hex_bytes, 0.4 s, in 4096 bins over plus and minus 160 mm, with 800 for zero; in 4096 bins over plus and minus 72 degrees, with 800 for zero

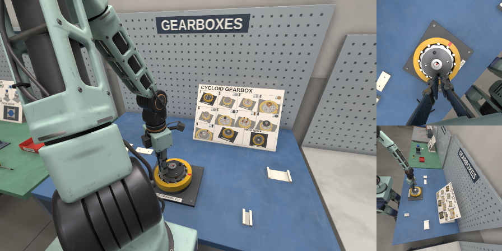R -111 484 459, 0 100 0, 58 0 -82, 8. Base. Camera 584, -2 54 84, 100 3 0

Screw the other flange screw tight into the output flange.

81D7C18027FC7FBD15DEC800800800
